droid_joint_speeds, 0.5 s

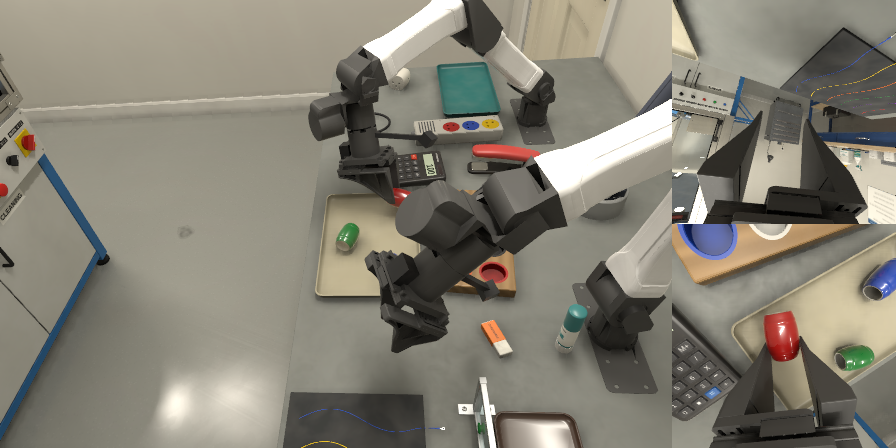R joints 32 46 61 69 70 47, 395 12 49, -12 32 -94, 27 92 28, 36. L joints -12 -15 128 21 92 3, 398 373 118, 69 18 -70, -26 96 -1, 51. Camera 393 753 707, 12 -70 -70, -99 -7 -10

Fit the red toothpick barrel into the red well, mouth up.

[0.86, -0.76, 0.70, -0.49, 1.04, -0.05, 0.65, 0.00, 0.00, 0.00, 0.00, 0.00, 0.00, 0.32]
